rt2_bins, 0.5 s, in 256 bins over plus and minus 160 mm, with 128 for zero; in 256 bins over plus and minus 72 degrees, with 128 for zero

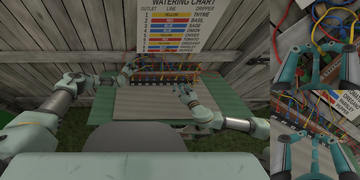R 480 -301 162, 97 10 -22, 10 -99 0, 17, tips 0 -34 147, 8 4 147, -6 4 146. L 747 18 142, 92 -40 -4, -40 -92 -3, 8, tips 0 26 132, 5 3 134, -4 2 133. Base. Head 0 53. Camera 98 -2 632, 60 0 -80, 0 -100 0

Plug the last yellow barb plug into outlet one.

0 128 128 128 128 128 128 227 128 128 128 128 128 128 128 128 128 128 128 127 128 128 128 208 128 128 128 128 128 128 128 128 128 128 128 128 128 128
